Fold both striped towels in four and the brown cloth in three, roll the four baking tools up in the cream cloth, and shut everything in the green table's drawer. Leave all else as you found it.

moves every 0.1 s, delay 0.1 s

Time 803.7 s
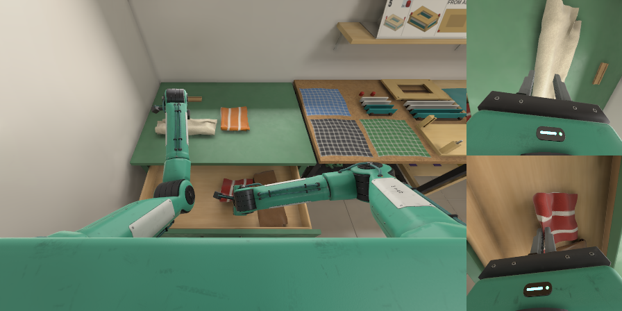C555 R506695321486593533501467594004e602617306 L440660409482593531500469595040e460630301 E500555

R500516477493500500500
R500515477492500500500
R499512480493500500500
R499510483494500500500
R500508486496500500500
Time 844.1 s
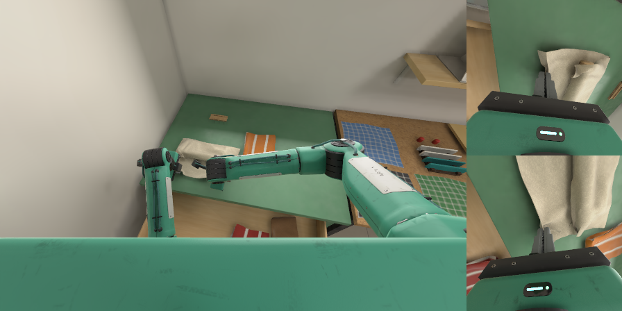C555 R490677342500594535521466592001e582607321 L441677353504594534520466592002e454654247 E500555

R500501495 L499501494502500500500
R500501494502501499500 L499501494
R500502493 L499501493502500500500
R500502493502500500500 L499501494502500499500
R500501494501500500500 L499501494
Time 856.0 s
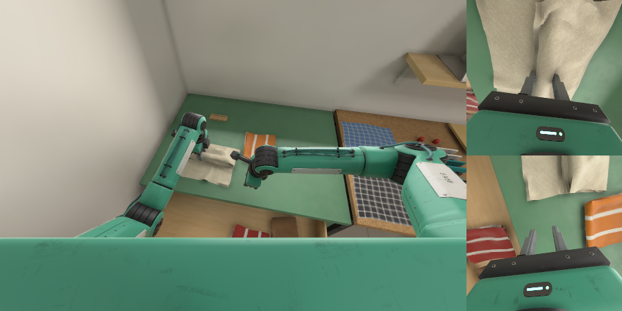C555 R517666335479596518523486596033e619598310 L467675373501600503524497597036e434642286 E500555

L500496501509500498500e492504490
L501497502509500497500
L501497503509500497500
L500497503509500498500
L500498503509500498500
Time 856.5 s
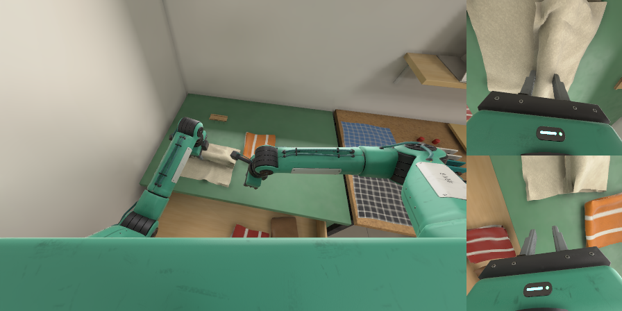C555 R517666335480596518523486596033e619598310 L467674374505598521523479595036e430646279 E500555

L501498503509500498500
L501499503509500498500
L501498503509500497500
L500499502509500497500
L500498502509500498500
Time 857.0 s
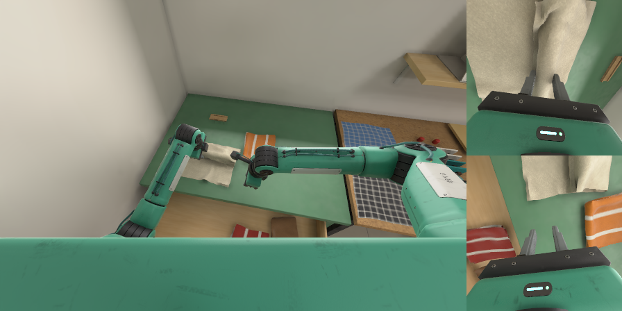C555 R517666335479596518523486596033e619598310 L468674376509593535522464591036e429648274 E500555

L500499502509500498500
L501499502509500498500
L501499502509500498500
L500499501508500498500
L500499501507500498500
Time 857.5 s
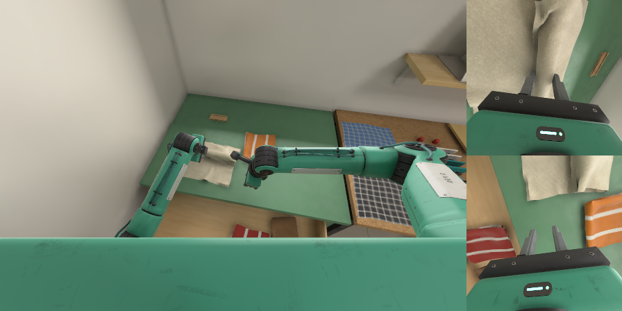C555 R517666335480596518523486596033e619598310 L468674378512585551521448583036e427650265 E500555

L500499501505500498500
L500499500504500499500
L500499499
hold
hold
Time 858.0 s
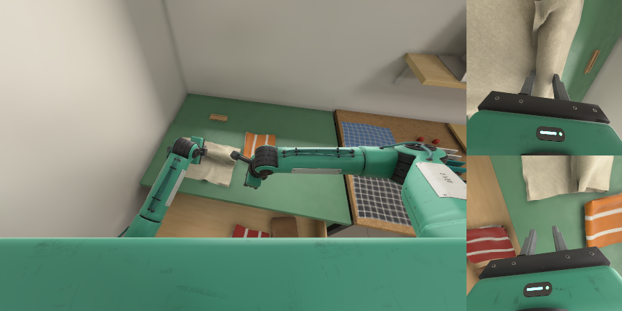C555 R517666335480596518523486596033e619598310 L468674379514581557520442579036e426651263 E500555

hold
hold
L500498500501500500500
L500496500502500499500
L500494500504500499500
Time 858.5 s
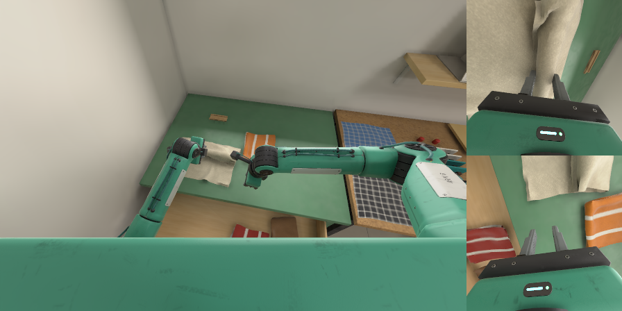C555 R517666335480596518523486596033e619598310 L468674379514581557520441579036e426651263 E500555

L500493501505500499500e496501498
L500492502506500499500e496501497
L500492503507500498500e497501495
L501493503508500498500
L501494503508500498500
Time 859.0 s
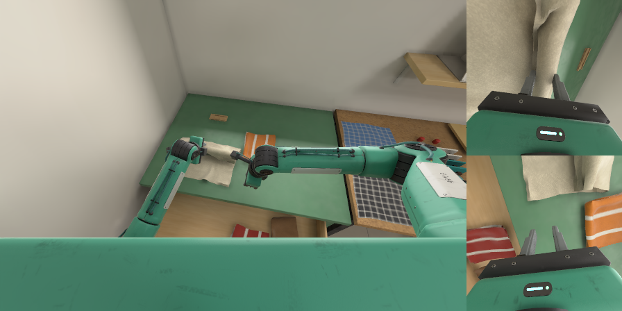C555 R517666335479596518523486596033e619598310 L468670380516574565518433572036e425652260 E500555

L501494504508500498500
L500495504508500498500
L501497504507500498500
L501498503506500498500
L501498502504500499500
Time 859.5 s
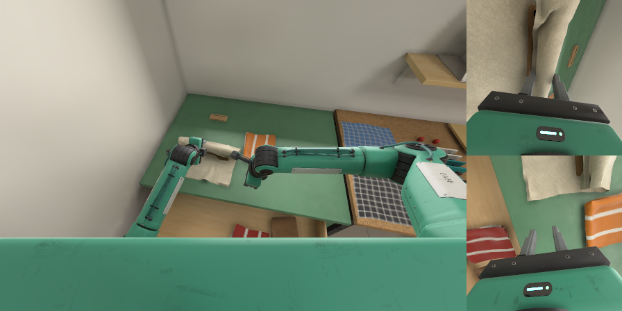C555 R517666335480596518523486596033e619598310 L469668383518565574516424563036e425652257 E500555

L500498501503500499500
hold
hold
hold
hold
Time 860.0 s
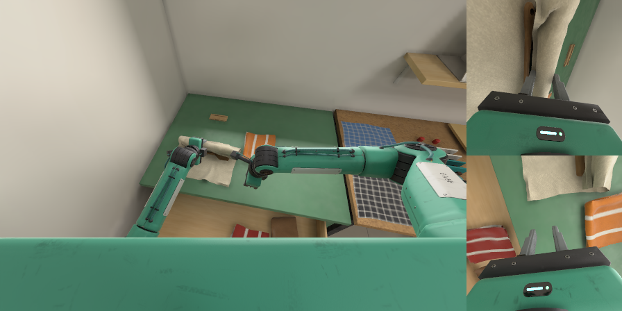C555 R517666335480596518523486596033e619598310 L469668384519561576515421560036e425653256 E500555

hold
hold
hold
hold
hold
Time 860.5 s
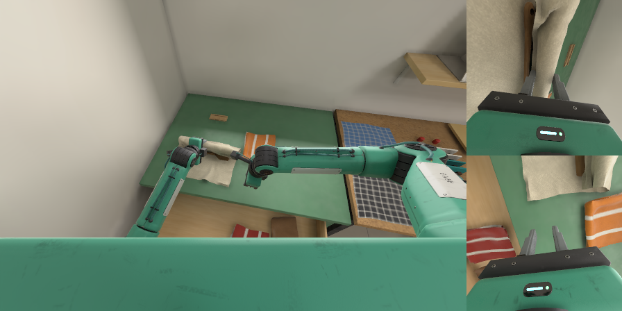C555 R517666335480596518523486596033e619598310 L469668384519561576515421560036e425653256 E500555

L500500499
L500501498499500501500
L499502497
L499502497498500501500
L499504496
L499504496497500501500
